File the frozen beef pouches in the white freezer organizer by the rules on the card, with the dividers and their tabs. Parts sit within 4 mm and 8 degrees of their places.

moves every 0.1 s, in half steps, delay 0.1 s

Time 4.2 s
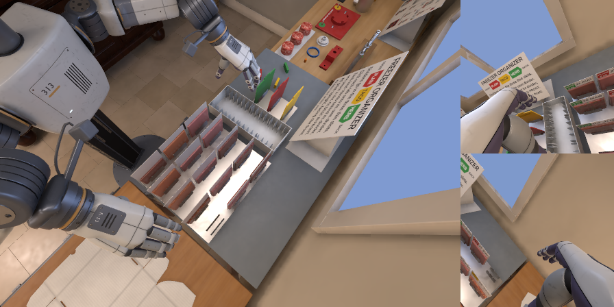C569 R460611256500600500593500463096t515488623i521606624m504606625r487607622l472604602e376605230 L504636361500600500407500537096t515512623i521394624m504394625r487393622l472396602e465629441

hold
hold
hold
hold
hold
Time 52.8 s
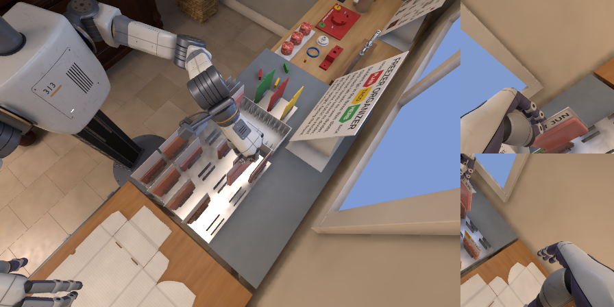C569 R416611231500600500593500463096t515488623i521606624m504606625r487607622l472604602e333616223 L509641303505600493422508563000t515458624i524449626m506448625r490457556l478458551e467636390

L504520629
L503520627497500504500
L504520629497500504500
L506520628498500505500
L505520626498502505500
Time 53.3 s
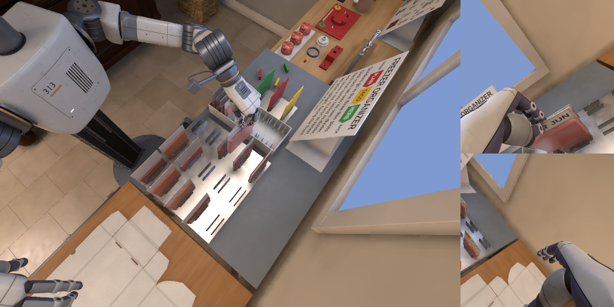C569 R416611231500600500593500463096t515488623i521606624m504606625r487607622l472604602e333616223 L510645332503600491422508562000t515458624i524449626m506448625r490457556l478458551e468646417

L505520626
L503518627497500504500
L503518627e455508613
L504524624497500504500
L504534615497500504500
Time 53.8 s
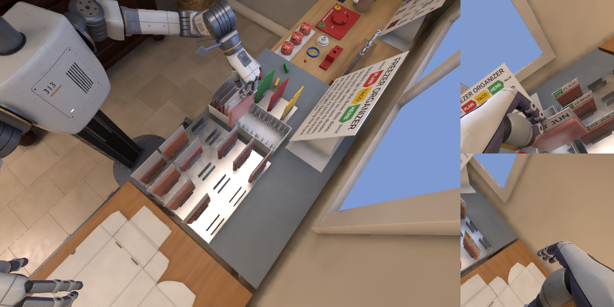C569 R417611231500600500593500463096t515488623i521606624m504606625r487607622l472604602e333616223 L511650363501599489422508562000t515458624i524449626m506448625r490457556l478458551e460651444

L503558593
L501576567
L501572536t508458473r500499500
L500550513
L501524502
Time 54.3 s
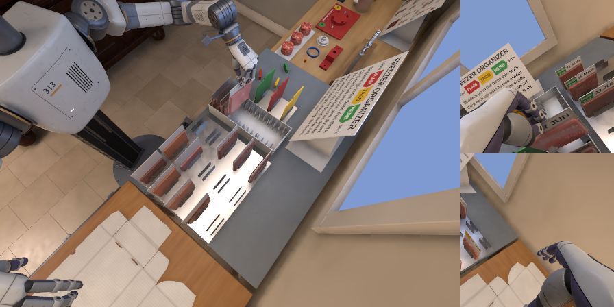C569 R417611231500600500593500463096t515488623i521606624m504606625r487607622l472604602e333616223 L511664383499599488422507562000t515458624i524449626m506448625r490457556l478458551e448654462

hold
hold
hold
L497508508496492502500
L496520513495486503500
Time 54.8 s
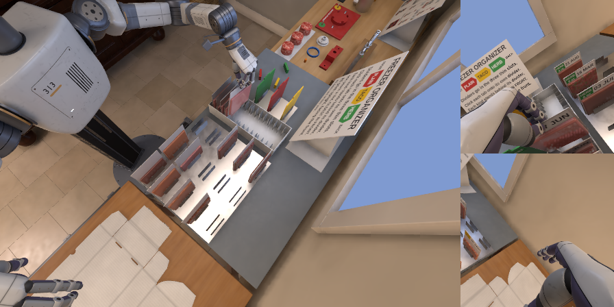C569 R416611231500600500593500463096t515488623i521606624m504606625r487607622l472604602e333616223 L511667383499599488422507562000t515458624i524449626m506448625r490457556l478458551e446655463

L498528517
L502528512
L506528511
L506528508
L505528506
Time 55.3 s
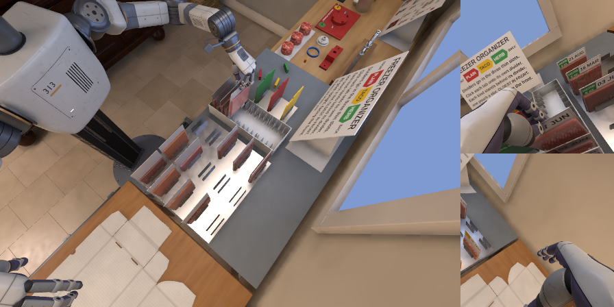C569 R416611231500600500593500463096t515488623i521606624m504606625r487607622l472604602e333616223 L511673386499599485418507557000t515458624i524449626m506448625r490457556l478458551e443657466

L503526505501500497500
L502518504
hold
hold
hold
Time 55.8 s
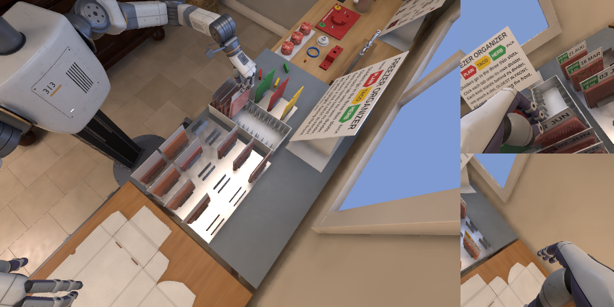C569 R416611231500600500593500463096t515488623i521606624m504606625r487607622l472604602e333616223 L512678387500599486418508557000t515458624i524449626m506447625r490457556l478458551e441658467

hold
L491516491506500495500
L484532481511500490500
L482548478512502489500
L486546482510500493500
L491538491506500495500
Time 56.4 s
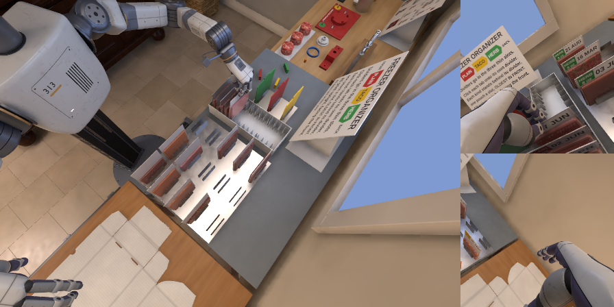C569 R416611231500600500593500463096t515488623i521606624m504606625r487607622l472604602e333616223 L510683385504599491419509558000t515458624i524449626m506448625r490457556l478458551e440660467

L496526497t507466481i494518491m498515491
L500514500t502488496i498506498m499506498
L504504498t500501500i499499500m499499500
Lt499503500i500497500m500497500
Lt500504499i500495499m500495499
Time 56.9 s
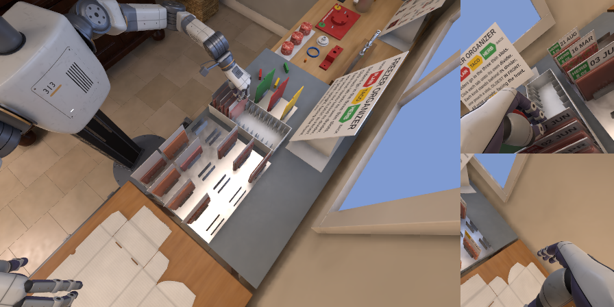C569 R416611231500600500593500463096t515488623i521606624m504606625r487607622l472604602e333616223 L510689383507600493419509558000t515460624i524448626m506446625r490457556l478458551e439662466

Lt500509499i500488499m500490499r500502503l500502504
Lt500508500i499491500m500494500r500501503l500501503
Lt500504501i499496501r500502506l501502506
Lr500501504l501500503
Li500501500l500500503
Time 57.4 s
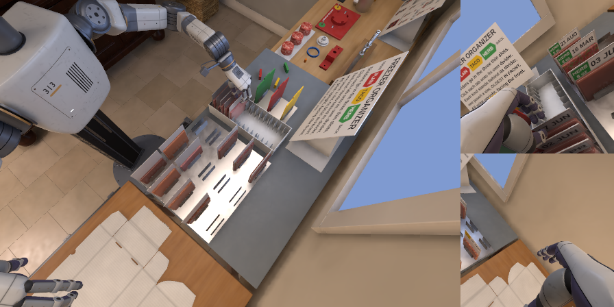C569 R416611231500600500593500463096t515488623i521606624m504606625r487607622l472604602e333616223 L510689383507600493419509558016t515469624i524437626m507438625r490458560l478460555e440662466

L500502500r500500502l500500502
Lr500500502
Lr500500502
Lr500500502l500500501
hold
Lr500501501
L500488500l501501501
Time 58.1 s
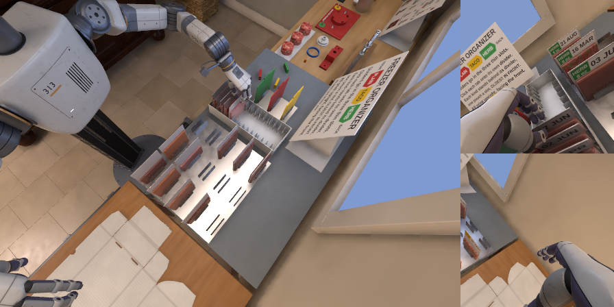C569 R416611231500600500593500463096t515488623i521606624m504606625r487607622l472604602e333616223 L510689383507600493419509558015t515468625i524438626m507438625r490459565l478460559e440662466

L500468500
L495436494
L484412481501502502500
L464412458
L442442431504502503500
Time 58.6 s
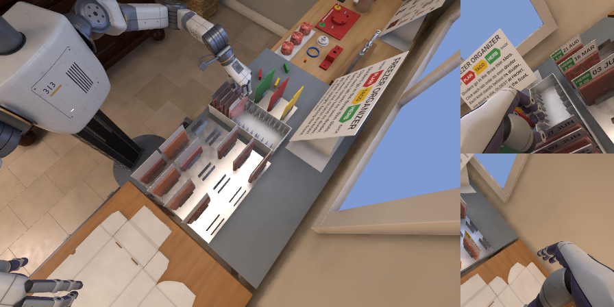C569 R416611231500600500593500463096t515488623i521606624m504606625r487607622l472604602e333616223 L509679382506600493419509558015t515468625i524438626m507438625r490460566l479461560e442660465

L423476412505502504500
L415494402505504504500
L415498402505504504500
L413500403504504503500
L414498405504504503500
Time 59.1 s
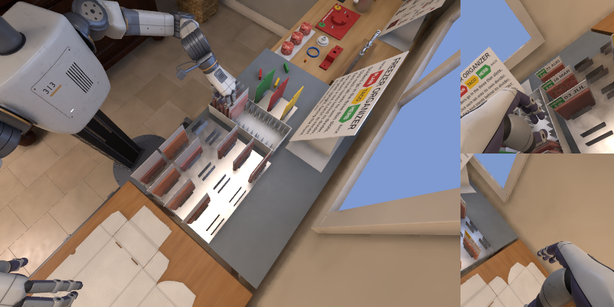C569 R416611231500600500593500463096t515488623i521606624m504606625r487607622l472604602e333616223 L492672363504600496420505560015t515468625i524438626m507438625r490460566l479461560e451663451

L413500403505504504500
L415502402
L415508402502504504500
L420520406502504504500e511514400
L425536417
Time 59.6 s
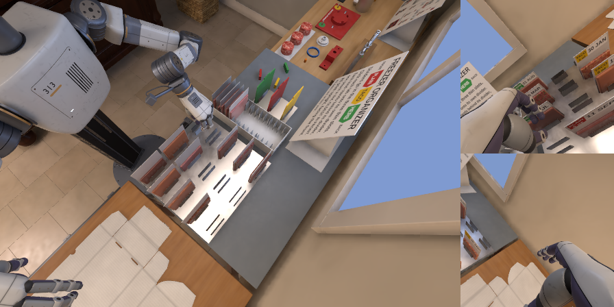C569 R416611231500600500593500463096t515488623i521606624m504606625r487607622l472604602e333616223 L471672340501600499422502562015t515468625i524438626m507438625r490460566l479461560e458667427

L441540434
L459536456
L478524475500500500500
L490512489
hold
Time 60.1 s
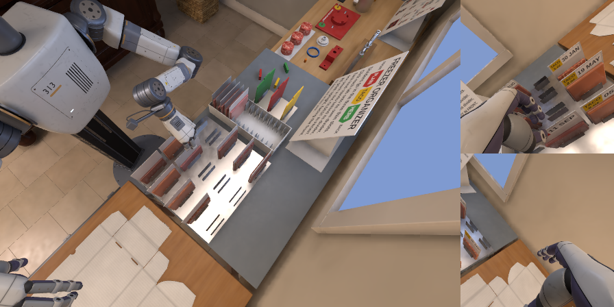C569 R416611231500600500593500463096t515488623i521606624m504606625r487607622l472604602e333616223 L459680325500600500423500563015t515468625i524438626m507438625r490460566l479461560e457672412

hold
hold
L501520502
L501540502t500494500i500506500m500504501
L499550503
L498542501t500494500i500506500m500505500
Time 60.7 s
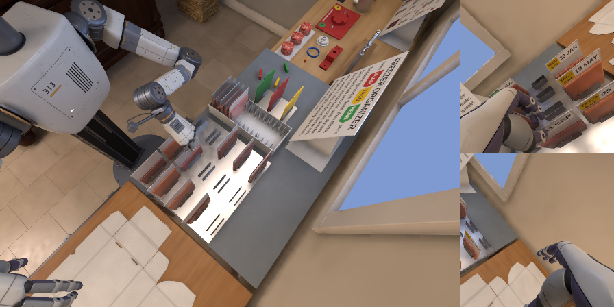C569 R416611231500600500593500463096t515488623i521606624m504606625r487607622l472604602e333616223 L458684325500600500422500563013t515467625i524439626m507439625r490460566l479461560e456674413

L500526500t500495500i500507500m500506500
Lt500495500m500506500
L500502500t500495500m499506500
Lt502482493i497510496m499507496r500499499l500500499
Lt504466481i495518491m498513490r500500497l500500497
